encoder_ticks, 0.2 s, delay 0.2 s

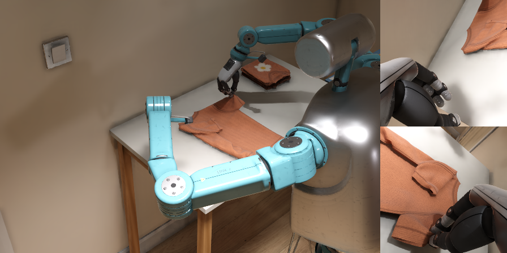R joints 106 40 -95 83 105 -62 -30, 593 -173 76, -6 -16 -99, 35 92 -17, 0, tips 15 37 125, 22 49 125, 4 46 124. L joints 86 59 -62 107 81 -67 4, 562 234 122, 0 0 -100, -75 66 0, 23, tips 15 -28 124, 21 -66 125, 4 -66 125. Torso joints 180. Base. Camera -287 1110 1097, 51 -61 -60, -77 -64 0
3259,2503,968,2992,3244,1340,1708,0,15,37,125,22,49,125,4,46,124,3023,2718,1345,3268,2972,1284,2098,23,15,-28,124,21,-66,125,4,-66,125,180,0,0,2048

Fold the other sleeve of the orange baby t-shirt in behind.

3298,2414,957,2944,3236,1254,1724,0,21,80,101,18,21,109,5,35,118,3023,2718,1345,3268,2972,1284,2098,23,15,-28,124,21,-66,125,4,-66,125,180,0,0,2048
